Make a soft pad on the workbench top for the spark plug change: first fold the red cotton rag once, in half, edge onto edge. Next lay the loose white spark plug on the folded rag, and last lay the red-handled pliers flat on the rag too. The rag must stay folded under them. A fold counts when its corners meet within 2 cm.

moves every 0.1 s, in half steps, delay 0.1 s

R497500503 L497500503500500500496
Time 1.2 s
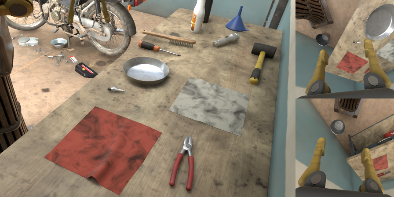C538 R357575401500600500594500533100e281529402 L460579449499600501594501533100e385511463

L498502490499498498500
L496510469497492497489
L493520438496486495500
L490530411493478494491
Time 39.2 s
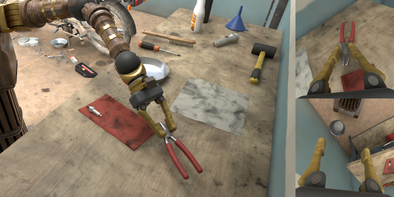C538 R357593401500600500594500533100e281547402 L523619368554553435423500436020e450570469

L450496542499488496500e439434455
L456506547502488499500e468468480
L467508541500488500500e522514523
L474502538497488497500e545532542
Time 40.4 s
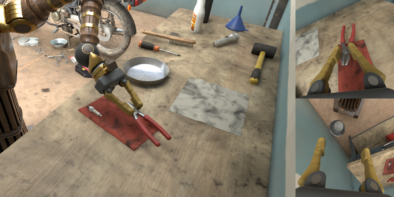C538 R357593401500600500594500533100e281547402 L498618392571546447440501420020e452558493

L428516578499484496500
L442528566499488496500
L464540545499492498500
L481548527
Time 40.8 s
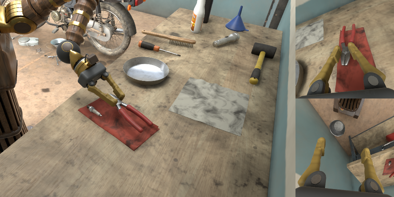C538 R357592401500600500594500533100e281547402 L487623403576543451446500416020e452558498

L493544516
L499532509
L500518506
L500512506503498501514
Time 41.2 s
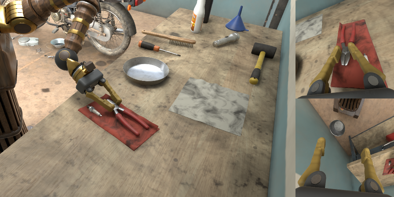C538 R357592401500600500594500533100e281547402 L486629404577543452446501416020e453561496

hold
hold
hold
hold
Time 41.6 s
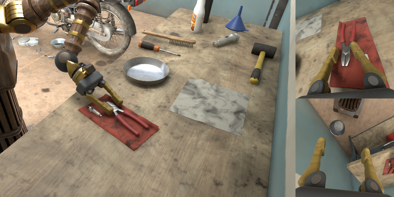C538 R357592401500600500594500533100e281547402 L486630404577544453447501415034e453561495

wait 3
L502496506
L503496507
hold
L500496506
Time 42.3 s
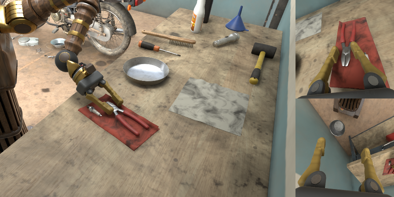C538 R357593401500600500594500533100e281547402 L486630405577544453447501415034e453561495

hold
hold
L500474504
L500450506501500502517
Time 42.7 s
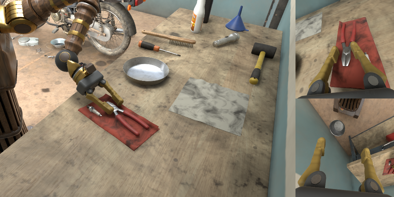C538 R357593401500600500594500533100e281547402 L486629405577544453447501415034e453561495

L495422509504502505500
L487406516507502512535
L475396525512502519500
L463394532513502523531
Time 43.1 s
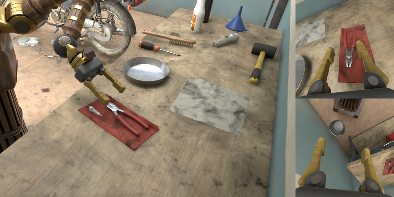C538 R357593401500600500594500533100e281547402 L485617406574549453446501416070e450556501

L455412533514502520500e481474523
L454432536511502517500e525536520
L456450537510502513508e548570513
L465442537502500510500e540562508
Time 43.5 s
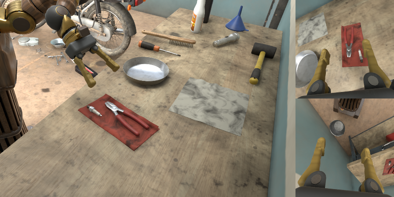C538 R357592401500600500594500533100e281547402 L477605410566562458444503417095e447552510

L467438535501500508500e521534498
L476448527e506508489
hold
hold
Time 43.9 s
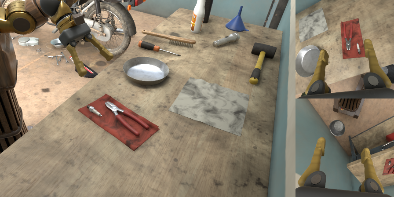C538 R357592401500600500594500533100e281547402 L472600415562567460444502418100e453563515

hold
hold
hold
hold
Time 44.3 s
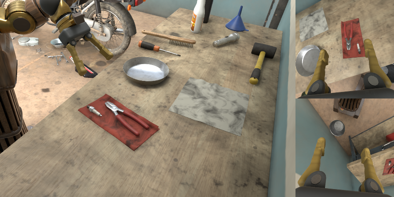C538 R357593401500600500594500533100e281547402 L472599415562567460444502417100e454563515

hold
hold
hold
hold
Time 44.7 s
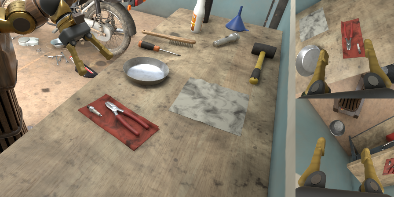C538 R357593401500600500594500533100e281547402 L472599415562567460444502417100e454563515

done
